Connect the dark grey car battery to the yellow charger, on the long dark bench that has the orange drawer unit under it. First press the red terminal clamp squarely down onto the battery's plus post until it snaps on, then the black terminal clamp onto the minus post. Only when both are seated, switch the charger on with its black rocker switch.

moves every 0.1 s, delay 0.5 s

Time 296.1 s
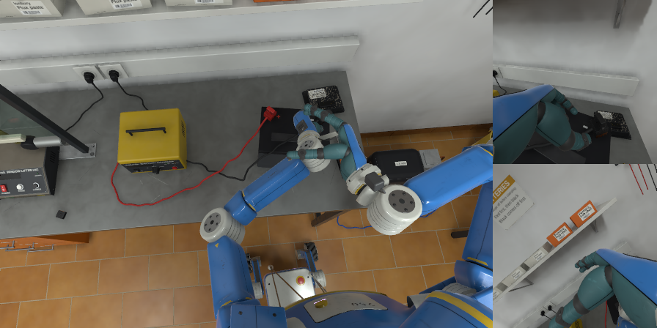C572 R526637312408518534537513592096t515488623i521606624m504606625e635639298 L551717358551576541562501422026t515482625i515424626m507456574e479708269

L449500485500494499500t500495500i500506500e469501472
L449500485501494499500t499495500i500506500e470500471
L449500484501494500500t499495500i500506500e471498470
L449500484501494500500t500495500i501506500e473496469
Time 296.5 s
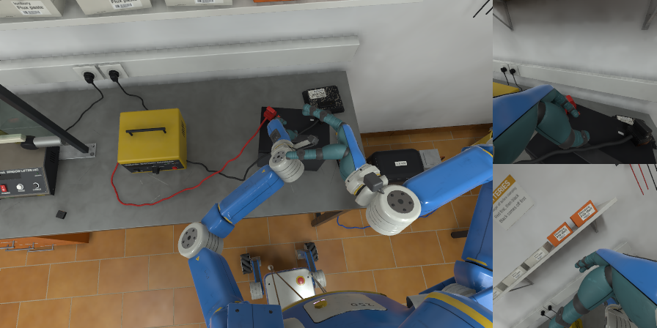C572 R525637312408518534537513592096t515488623i521606624m504606625e635639298 L529718353548575546568501427019t515477625i515430626m507456574e464710259

L449499485501495500500t500494500
L449500485500494500500t500494500
L449500485500494500500t500495498i500506498m500500499
L450500485501494499500t500498500i500501500m499500500e479489468
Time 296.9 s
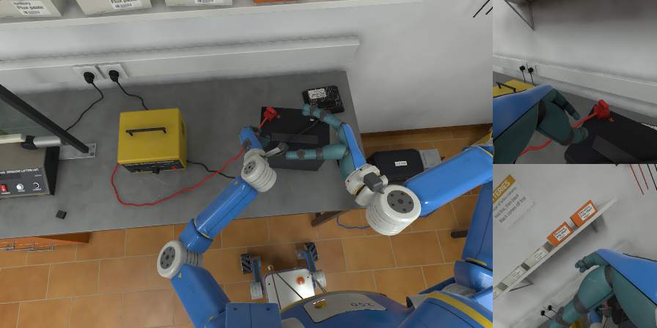C572 R525637312408518534537513592096t515488623i521606624m504606625e635639298 L508718347545574551575501433009t515471625i515438626m507456574e451711247

L450500485501494499500
L449500485501494500500
L449500484500494500500
L450499485500494500500e487486472
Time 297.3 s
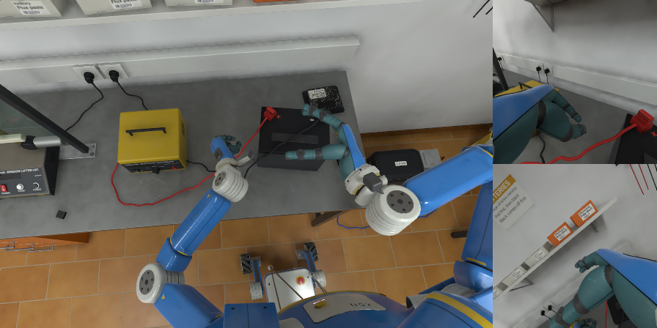C572 R525637312408518534537513592096t515488623i521606624m504606625e635639298 L485719341540573555580501440000t515465625i516443626m507456574e440709234

L449499485501494500500e487484471
L449499485501494500500
L450500485501494500500
L450499485501494500500
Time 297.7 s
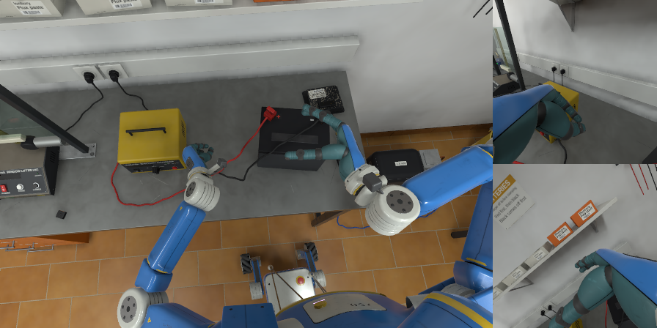C572 R525637312408518534537513592096t515488623i521606624m504606625e635639298 L463719335536572559585501447000t515463625i516444626m506456574e432705219

L451500485501494500500e494486481
L450500485501494500500
L451502485500494499500
L450506485500494499500
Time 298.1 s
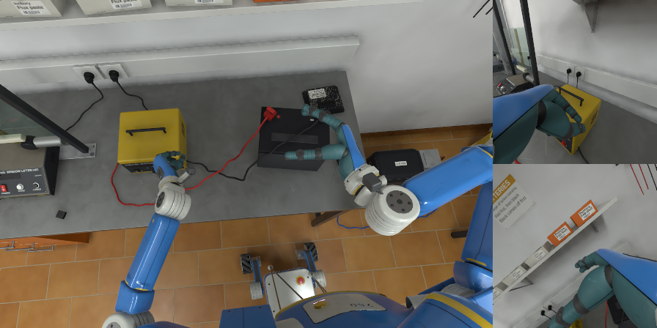C572 R525637312408519534537513592096t515488623i521606624m504606625e635639298 L441720329532571562589501454000t515463625i516444626m506456574e426698207

L452513485501494500500
L456520486501494500500e501501494
L464530489501495500500
L472539491
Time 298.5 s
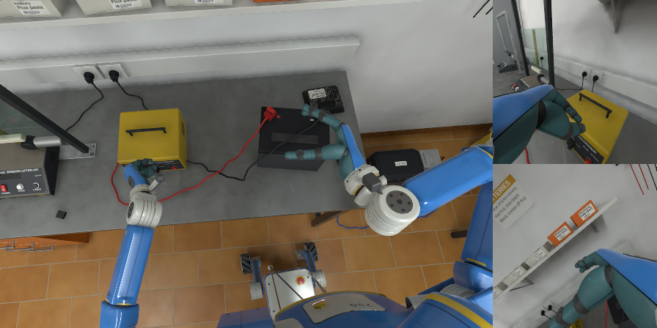C572 R525637312408518534537513592096t515488623i521606624m504606625e635639298 L420720323527570566592501462000t515463625i516444626m506456574e424693198

L486546495500498500500
L495547498
L501540499
L502529499
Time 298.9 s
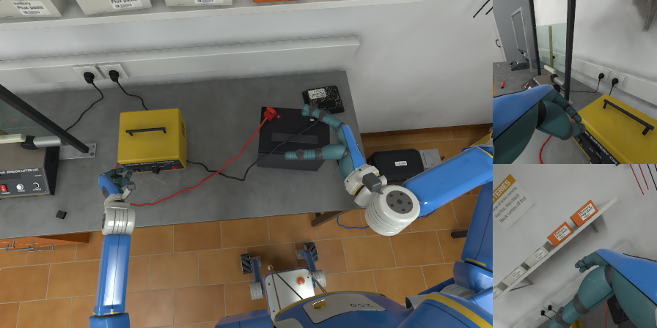C572 R525637312408519534537513592096t515488623i521606624m504606625e635639298 L399726318522570568595500469000t515463625i516444626m506456574e424691194

L502515499
hold
hold
L501498499
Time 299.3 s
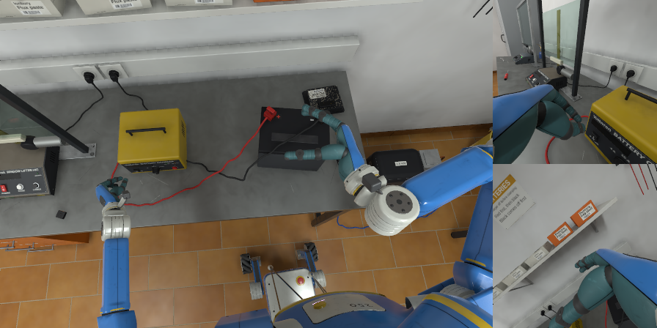C572 R525637312408519535537513592096t515488623i521606624m504606625e635639298 L391745316520569569596499472000t515463625i516444626m506456574e427700196

hold
L504503504
L509512511
L512517518
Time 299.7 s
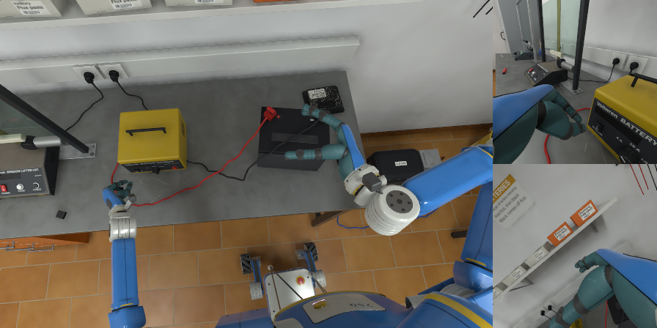C572 R525637312408519535537513592096t515488623i521606624m504606625e635639298 L391753316520569569596500472000t515463625i516444626m506456574e430705197

L513517522500500501500e510515524
L510512521
L505506516
L501500512
L500498510
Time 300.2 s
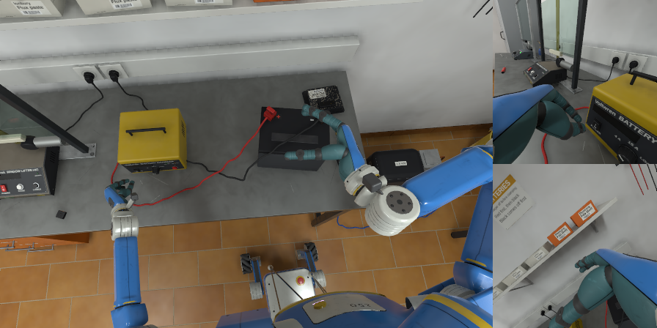C572 R525637312408519535537513592096t515488623i521606624m504606625e635639298 L392755317520569569596500472000t515463625i516444626m506456574e432707199

L502497510i499496501
L503496510
Li499493502
Li499491502
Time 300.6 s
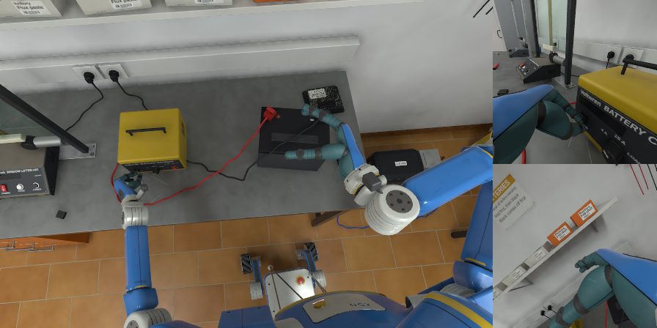C572 R525637312408519535537513592096t515488623i521606624m504606625e635639298 L396762326520570569596500472000t515463625i516444626m506456574e435712208

Li498490502
L504496506t500504499i498484502
L504492495t500516500i498469501
L502486483t500528500i498454498
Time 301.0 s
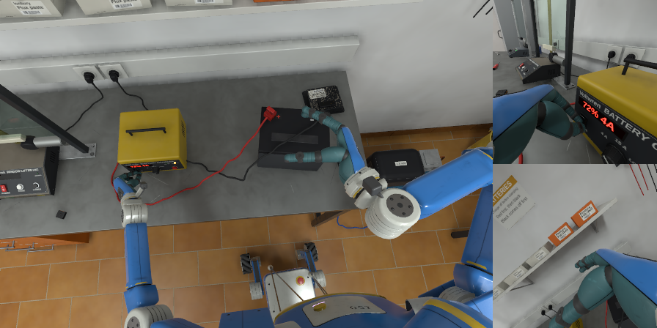C572 R524636311408518534537512592096t515488623i521606624m504606625e635639298 L394762327519570569596500473000t515463625i517449624m506456574e435712210

L499475472t500524500i500455496
L500464469i500485498
L501453473i500507502e484471470
L502449480i500514504e483467477
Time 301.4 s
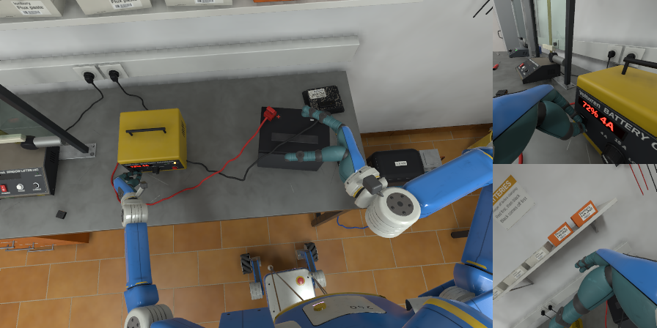C572 R525636311408518535537513592096t515488623i521606624m504606625e636640298 L395762327519570569596500473000t515464625i517447623m506456574e435712210

L502448486
L503451488
L503458490
L503470492
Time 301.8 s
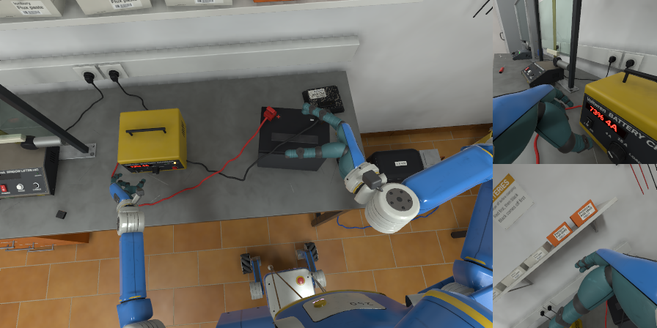C572 R525637313408519535537513592096t515488623i521606624m504606625e636640298 L395753319519570569596500473047t515490625i515400622m506456574e432708198

L502482495
hold
hold
hold
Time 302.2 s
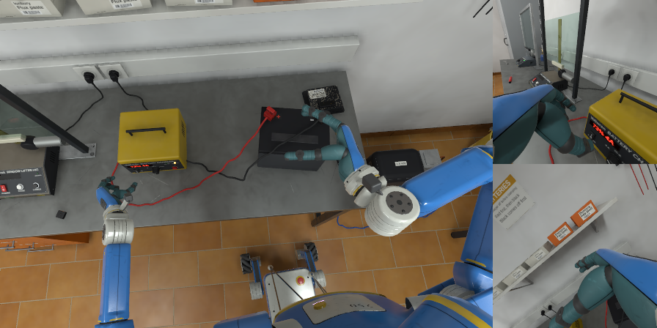C572 R525637312408518534537513592096t515488623i521606624m504606625e635640298 L395735312519569569596500473042t515492624i515413626m506456574e426695189

hold
hold
L502498499
hold
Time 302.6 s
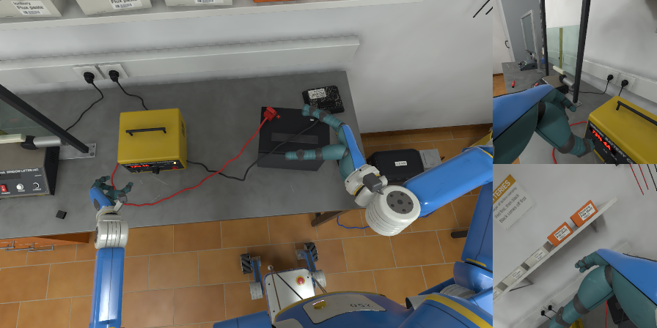C572 R525637312408518535537513592096t515488623i521606624m504606625e636640298 L396725310520570569596500473042t515492625i515414626m506456574e424690187

hold
hold
hold
hold
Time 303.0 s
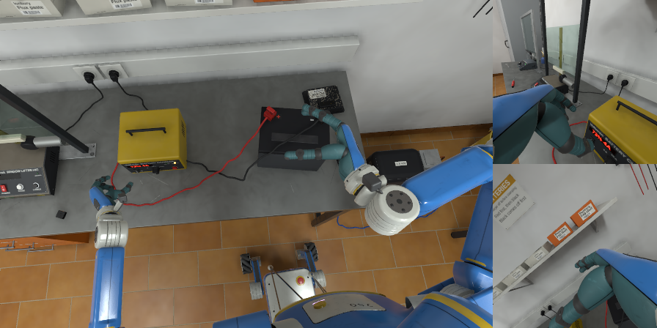C572 R525637312408519535537513592096t515488623i521606624m504606625e635639298 L396725310520570569596500472042t515492625i515414626m506456574e424690187

hold
hold
hold
hold
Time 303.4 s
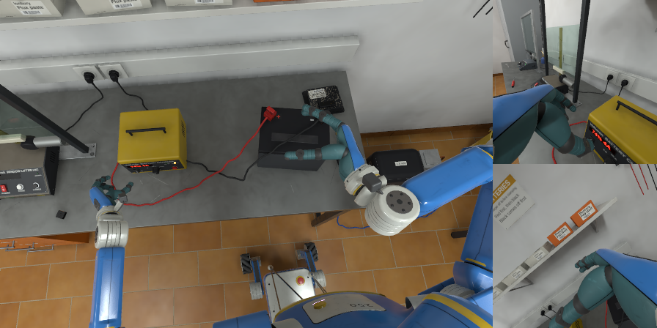C572 R525637312408519535537513592096t515488623i521606624m504606625e635639298 L396725310520570569596500472042t515492625i515414626m506456574e424690187

hold
hold
hold
hold
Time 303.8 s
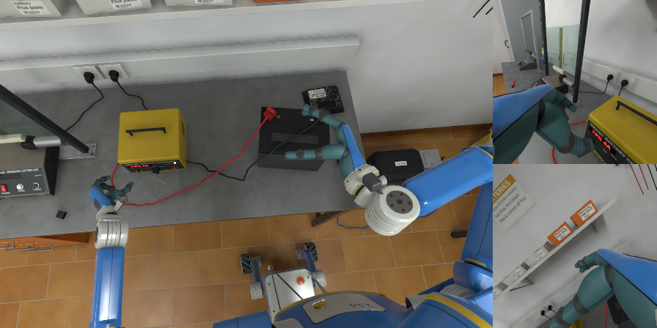C572 R525637312408519535537513592096t515488623i521606624m504606625e635639298 L396725310520570569596500472042t515492625i515414626m506456574e424690187

done
